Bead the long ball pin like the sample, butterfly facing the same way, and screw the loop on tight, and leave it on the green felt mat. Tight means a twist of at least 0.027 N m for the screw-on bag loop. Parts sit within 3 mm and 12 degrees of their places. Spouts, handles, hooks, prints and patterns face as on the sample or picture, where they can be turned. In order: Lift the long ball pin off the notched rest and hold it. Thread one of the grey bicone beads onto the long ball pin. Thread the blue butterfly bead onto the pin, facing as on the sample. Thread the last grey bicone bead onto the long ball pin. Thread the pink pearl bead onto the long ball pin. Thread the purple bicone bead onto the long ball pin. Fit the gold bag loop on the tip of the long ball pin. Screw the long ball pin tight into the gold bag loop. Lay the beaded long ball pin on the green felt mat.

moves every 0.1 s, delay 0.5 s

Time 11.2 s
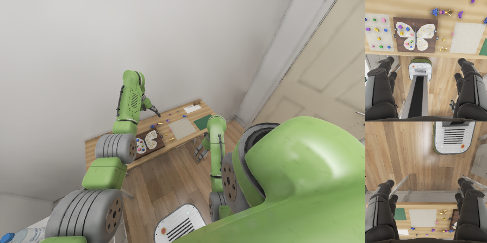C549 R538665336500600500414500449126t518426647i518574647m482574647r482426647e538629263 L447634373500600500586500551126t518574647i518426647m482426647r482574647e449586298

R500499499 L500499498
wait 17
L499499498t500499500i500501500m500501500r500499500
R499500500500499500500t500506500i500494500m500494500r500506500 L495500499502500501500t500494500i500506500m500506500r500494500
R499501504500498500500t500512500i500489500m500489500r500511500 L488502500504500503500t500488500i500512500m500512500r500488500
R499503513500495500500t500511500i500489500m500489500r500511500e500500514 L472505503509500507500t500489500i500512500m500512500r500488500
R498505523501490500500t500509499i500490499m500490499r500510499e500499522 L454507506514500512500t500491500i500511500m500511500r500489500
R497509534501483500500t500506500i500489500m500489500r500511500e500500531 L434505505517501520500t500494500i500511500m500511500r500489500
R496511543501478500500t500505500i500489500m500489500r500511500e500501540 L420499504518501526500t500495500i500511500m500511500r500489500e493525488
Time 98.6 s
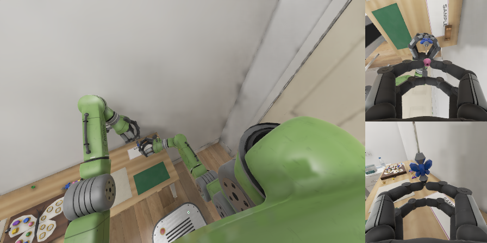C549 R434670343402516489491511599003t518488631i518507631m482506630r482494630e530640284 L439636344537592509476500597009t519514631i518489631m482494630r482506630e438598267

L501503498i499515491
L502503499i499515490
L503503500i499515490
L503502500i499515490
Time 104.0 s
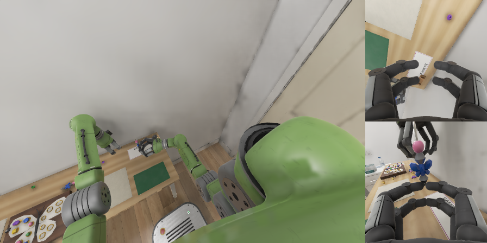C549 R434670343402516489491510599003t518488631i518507631m482506630r482494630e530640283 L396663338506599511415499553026t518521631i518479630m482479630r482521630e428611263

L477525497502485500500
L489517499502492501500
L498510500501497501500
L501503501
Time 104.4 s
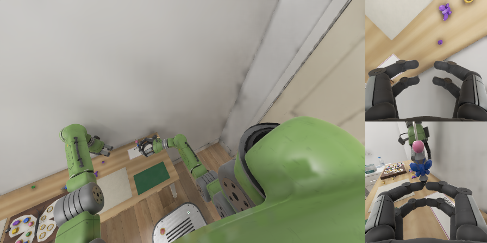C549 R434670343402516489491510599003t518488631i518507631m482506630r482494630e530640283 L377675336500599514400500505026t518521631i518479630m482479630r482521630e420612264

hold
hold
hold
hold
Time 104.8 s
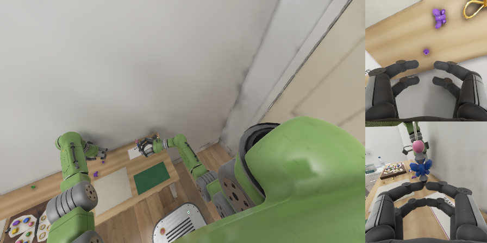C549 R434670343402516489491510599003t518488631i518507631m482506630r482494630e530640283 L368684335498599516401500486026t518521631i518479630m482479630r482521630e417613264

hold
hold
L502498499
hold
hold
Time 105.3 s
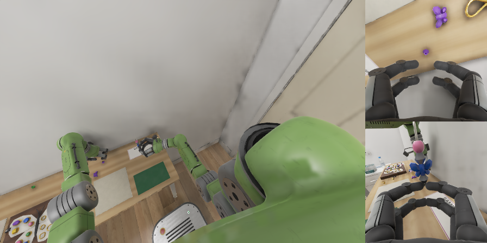C549 R434670343402516489491510599003t518488631i518507631m482506630r482494630e530640283 L368685335498599516401500486026t518521631i518479630m482479630r482521630e417613265

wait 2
L501501499
L501503499
L501508498
L501513497
L502517497
L501518498
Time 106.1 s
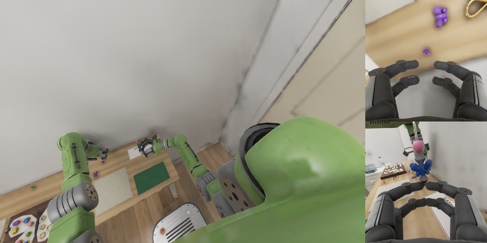C549 R434670343402516489491510599003t518488631i518507631m482506630r482494630e530640283 L368685335498599516401500486026t518521631i518479630m482479630r482521630e417613264

L501517500
L500515501
L501511501
L501505500
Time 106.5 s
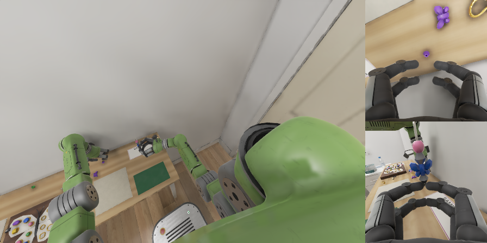C549 R434670343402516489491510599003t518488631i518507631m482506630r482494630e530640283 L369689335498599516401500486026t518521631i518479630m482479630r482521630e417614264

L501501499
hold
Lt500496500i500503500m500503500r500497500
Lt500494500i500505500m500505500r500495500
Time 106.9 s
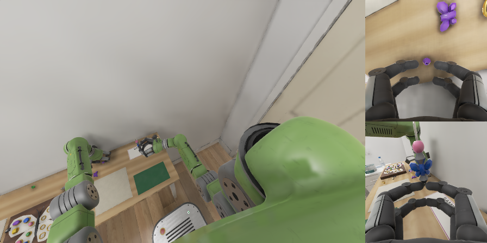C549 R434670343402516489491510599003t518488631i518507631m482506630r482494630e530640283 L369696335498599516401500486026t518521631i518479630m482479630r482521630e416615266

hold
Lt500497500i500505500m500505500r500495500
Lt500498500i500505500m500505500r500495500
Lt500498500i500505500m500505500r500495500
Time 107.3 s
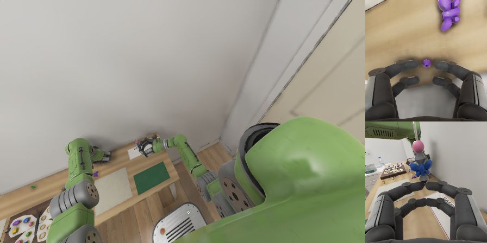C549 R434670343402516489491510599003t518488631i518507631m482506630r482494630e530640283 L369697335498599516401500486026t518521631i518479630m482479630r482521630e416615266

Lt500502500i500501500m500505500r500495500
Li500499500m500505500r500495500
Lm500505500r500495500
Lm500505500r500495500
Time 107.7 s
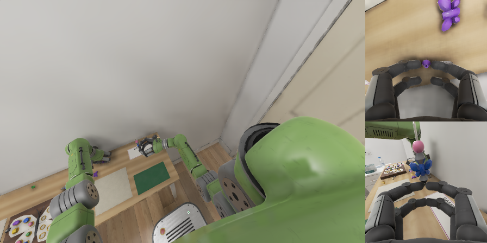C549 R434670343402516489491510599003t518488631i518507631m482506630r482494630e530640283 L369697335498599516401500486015t518515631i518484631m482485630r482515630e416615266

Lt500498500i500501500m500501500r500499500
Lt500495498i500507497m500504497r500496497
Lt500496500i500503500m500503500r500497500
Lt500498499i500502499m500502499r500498499
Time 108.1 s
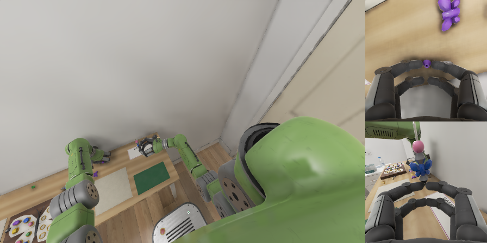C549 R434670343402516489491510599003t518488631i518507631m482506630r482494630e530640283 L369697335498599516401500486015t518517631i518485631m482491631r482509631e416615266

Lt500496498i500504497m500505497r500495497
Li500505497
Li500506497m500506497r500494497
Li500505498
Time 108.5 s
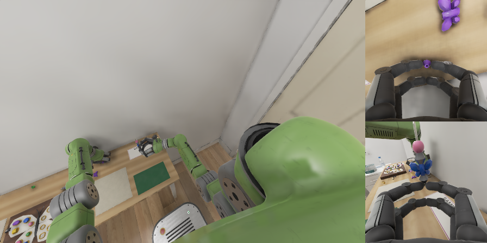C549 R434670343402516489491510599003t518488631i518507631m482506630r482494630e530640283 L369697335498599516401500486011t518514630i518487630m482494630r482507630e416615266

hold
hold
Rt500509494i499486491
L501498499
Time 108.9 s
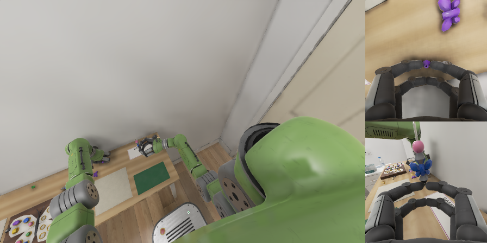C549 R434670343402516489491510599003t518488631i518507631m482506630r482494630e530640283 L369697335498599516401500486010t518514630i518487630m482494630r482506630e416615266

L501496499
L502488500500501500500
L505478500500502500500
L513467501500507499500
L525460502499515498500t500496499
L535456504499522497500
L541456505500527496500
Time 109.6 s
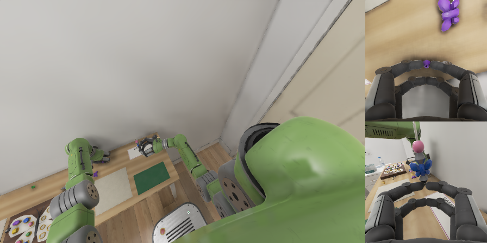C549 R434670343402516489491510599003t518488631i518507631m482506630r482494630e530640283 L369695335498599516401500486010t518514630i518487630m482494630r482506630e416615266

L542456505501531496500i500506497m500506497r500494497
L542458504501533495500t501495497i500508496m500507496r500493496
L541458503502533495500m500508496r500492496
L541459502503533494500t500494497i500509496m500509495r500491495
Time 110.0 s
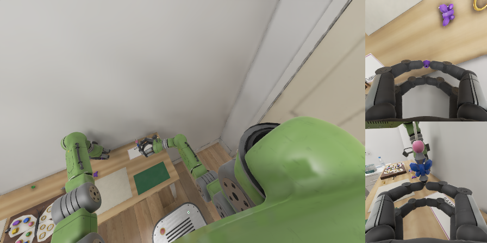C549 R434670343402516489491510599003t518488631i518507631m482506630r482494630e530640283 L378681337502599515400502505010t518513630i518487630m482494630r482506630e421613264

L541459502504533494500i500510496m500510495r500490495
L541459502505533494500t500493497i500511495m500511494r500489494
L542458502506532494500t500493496i500512493r500488493
L544458502507531494500t500492495i500514492m500513492r500487492
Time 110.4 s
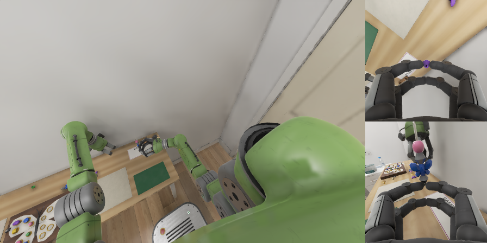C549 R434670343402516489491510599003t518488631i518507631m482506630r482494630e530640283 L395663338514598514412506547010t519513630i518487630m482494630r482506630e426609263

L547463504507528494500
L550472505506523495500
L548483507504516496500
L540494507502508497500
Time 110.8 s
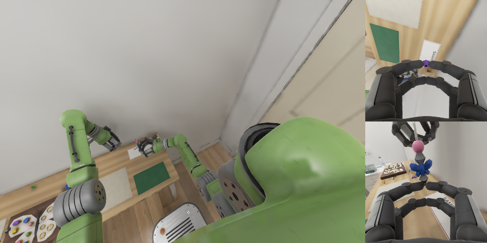C549 R434670343402516489491510599003t518488631i518507631m482506630r482494630e530640283 L412646340527596512443506582009t519512630i518487631m482495631r482506631e429602265

L528500506
L516502503
L507500501
L502499499
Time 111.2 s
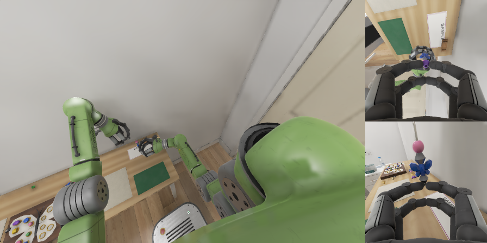C549 R434670343402516489491510599003t518488631i518507631m482506630r482494630e530640284 L431635342536593510472501596009t518512630i518487631m482495631r482506631e435596266

hold
hold
Lt500492496i500515491
hold
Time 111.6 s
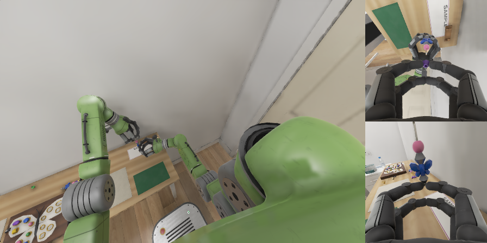C549 R434670343402516489491510599003t518488631i518507631m482506630r482494630e530640283 L439635344537592509474501597009t518512630i518487631m482495631r482506631e438597267

hold
hold
hold
hold
hold
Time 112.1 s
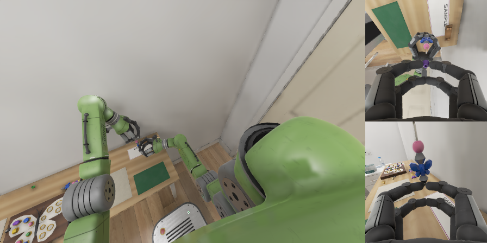C549 R434670343402516489491510599003t518488631i518507631m482506630r482494630e530640283 L439635344537592509474501597009t518512630i518487631m482495631r482506631e438597267

hold
hold
hold
L500500498
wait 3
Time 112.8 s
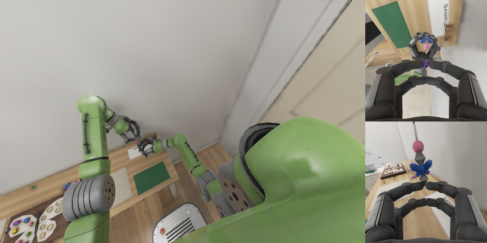C549 R434670343402516489491510599003t518488631i518507631m482506630r482494630e530640283 L439635344537592509474501597009t518512630i518487631m482495631r482506631e438597267

L499502498
L498504498
L497505498
L497505497
L498505497
L498505498
L499504499
L500503499
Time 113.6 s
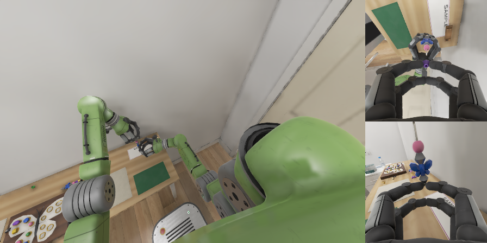C549 R434670343402516489491510599003t518488631i518507631m482506630r482494630e530640283 L439636344537592509474501597009t518512631i518487631m482495631r482506631e437598266

L502503499
L503503499
L504503500
L504503500500500501500
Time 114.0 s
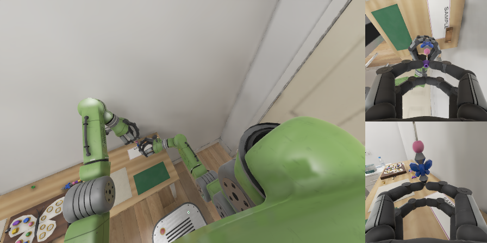C549 R434670343402516489491510599003t518488631i518507631m482506630r482494630e530640283 L437639343537592509474501597009t518512631i518487631m482495631r482506631e437599266

L503503500499500504500
L501502499498500507500
L501502499497500511500
L502503499496499514500t500492496i501515490
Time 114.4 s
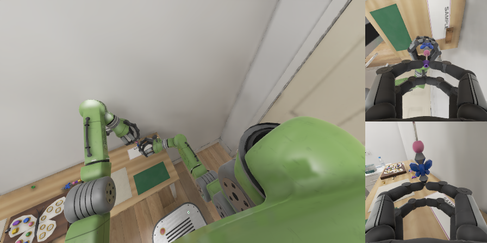C549 R434670343402516489491510599003t518488631i518507631m482506630r482494630e530640283 L438640343537592509474501597009t518512631i518487631m482495631r482506631e438600266

L502503499496499513500
L501503499497500510500
L500504499
L500505499500500502500
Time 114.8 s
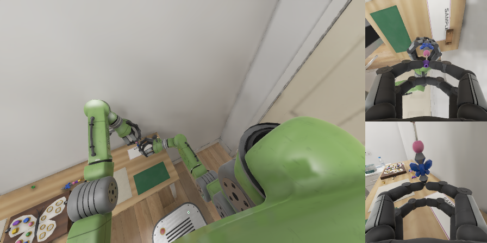C549 R434670343402516489491510599003t518488631i518507631m482506630r482494630e530640283 L439642344531595507474501597009t518512631i518487631m482495631r482506631e440601267

L500505499
L500504499i501515491
L500502499i501515491
Li501515491
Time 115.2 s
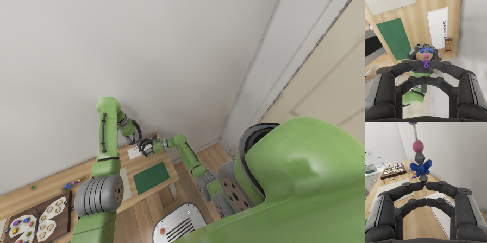C549 R434670343402516489491510599003t518488631i518507631m482506630r482494630e530640283 L439643344515599502474502596009t518512631i518487631m482495631r482506631e443601269

Li501515491
Li501515491
R500499499i499487491 Lt500494497i501511493m500510494r500490494
Lt500498499i500504498m500504498r500496498
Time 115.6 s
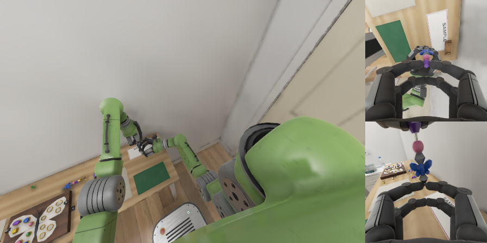C549 R434670343402516489491510599003t518488631i518507631m482506630r482494630e530640283 L439645344515599503473501596009t518512631i518487631m482495631r482506631e443602268

Lt500501500i500499500m500499500r500501500
Lt500501500
Lt500502500i500498500m500498500r500502500
Lt500503500i500497500m500498500r500502500
Lt500506500i500494500m500493500r500507500
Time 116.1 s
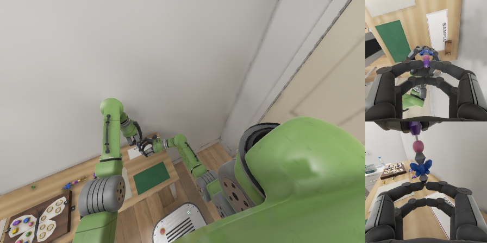C549 R434670343402516489491510599003t518489631i518507631m482506630r482494630e530640283 L439646344515599503473501596009t518513631i518487631m482494631r482506631e443602268

Lt500508500i500491500m500487500r500513500
Lt500505500i500495500
Lt500502499i500498499
Ri499487491
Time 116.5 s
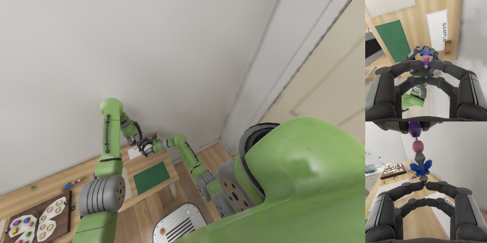C549 R434670343402516489491510599003t518489631i518507631m482506630r482494630e530640283 L439646344515599503473501596014t518515631i518485631m482492631r482508631e443602268

Ri499487491 Lt500499500
Ri499487491
Ri499487491
Ri499487491
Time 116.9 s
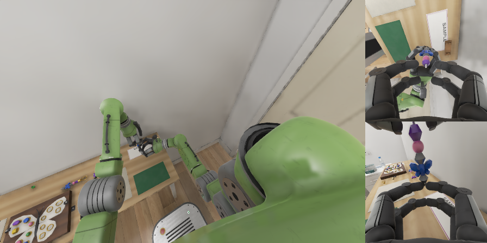C549 R434670343402516489491510599003t518489631i518507631m482506630r482494630e530640283 L439646344515599503473501596027t518522631i518479631m482480631r482520631e443602268

Ri499487491
Ri499487491
Ri499487491
Ri499487491
Ri499487491 L500499498
Ri499487491 L498499498
Ri499487491 L494498497
Ri499487491 L485496494
Ri499487491 L474494489
Ri499487491 L463496480500499499500
Ri499487491 L457501470501497498500
Ri499487491 L458509460503494497500
